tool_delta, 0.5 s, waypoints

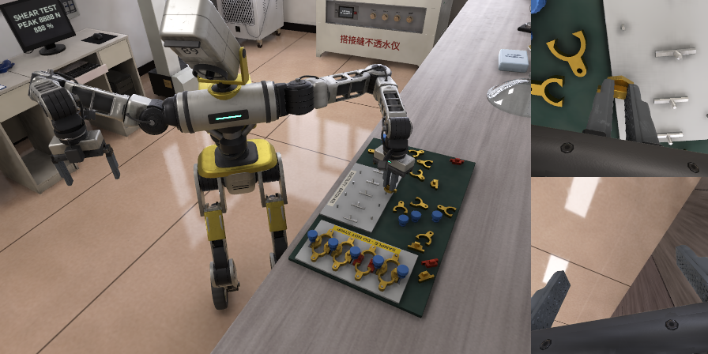R -492 584 766, 0 100 0, 99 0 12, 110. L 324 810 921, 0 100 0, -64 0 77, 13. Base. Camera 881, -5 63 78, 100 8 0

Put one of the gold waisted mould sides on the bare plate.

R500500500 L606528499500500467487 B500500500
